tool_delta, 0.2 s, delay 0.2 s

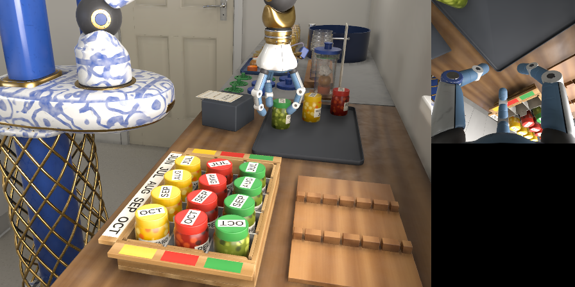R 137 310 954, 0 100 0, 17 0 -99, 57, tips 0 -37 146, 32 18 146, -32 18 147. Base. Camera 427, 0 39 92, 100 0 0

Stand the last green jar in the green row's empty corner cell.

R545405500500500489500t500499500i500500500m500500500 B500500500
